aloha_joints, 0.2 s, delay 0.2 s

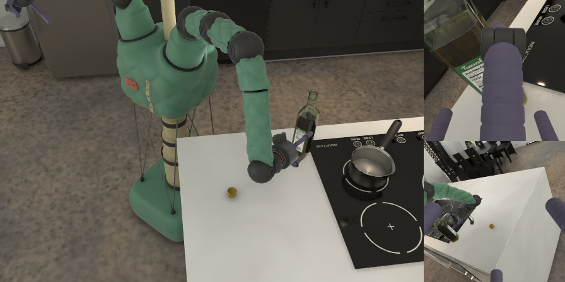R joints 1 -2 17 105 68 69 58, 469 -26 524, 16 97 -16, 99 -15 9, 102. L joints 60 50 0 80 116 -97 -25, 96 686 128, -96 2 -29, 2 100 0, 101. Torso joints 369. Camera 985 1025 1100, -53 -43 -73, -62 78 -1
[1.056, 0.869, -0.002, 1.393, 2.032, -1.685, -0.436, 0.99, 0.022, -0.042, 0.298, 1.828, 1.184, 1.203, 1.015, 1.00, 0.369]

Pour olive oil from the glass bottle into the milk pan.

[1.164, 0.789, 0.045, 1.512, 1.961, -1.576, -0.391, 0.99, 0.023, -0.041, 0.298, 1.828, 1.184, 1.204, 1.015, 1.00, 0.369]
